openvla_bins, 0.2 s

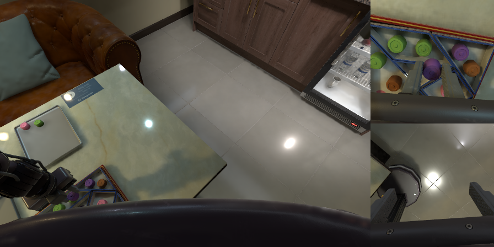R 427 -187 359, 0 51 86, 100 -2 1, 110. L -373 229 577, 0 51 86, 67 -64 38, 28. Base. Camera 695, 0 -52 -86

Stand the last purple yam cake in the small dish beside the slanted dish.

128 128 128 128 128 128 255 128 128 128 128 128 128 64 127 127 128
